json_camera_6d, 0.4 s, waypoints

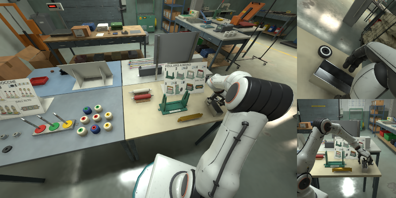R 567 39 842, 1 67 75, 100 -6 4, 78, tips 22 16 177, 33 116 178, 9 116 178, -14 57 94, -30 55 85. Base. Camera 1543, 0 -67 -74
{"arm": {"position": [0.567, 0.039, 0.842], "rotation": [-0.075, -0.743, 0.665, 0.997, -0.060, 0.044], "gripper": 0.078, "thumb": [0.022, 0.016, 0.177], "index": [0.033, 0.116, 0.178], "middle": [0.009, 0.116, 0.178], "ring": [-0.014, 0.057, 0.094], "little": [-0.030, 0.055, 0.085]}, "base": [0.000, 0.000, 0.000]}

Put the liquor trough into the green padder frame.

{"arm": {"position": [0.567, 0.047, 0.851], "rotation": [-0.075, -0.745, 0.663, 0.997, -0.062, 0.043], "gripper": 0.078, "thumb": [0.022, 0.018, 0.177], "index": [0.033, 0.115, 0.178], "middle": [0.009, 0.115, 0.178], "ring": [-0.014, 0.057, 0.095], "little": [-0.030, 0.055, 0.085]}, "base": [0.000, 0.000, 0.000]}
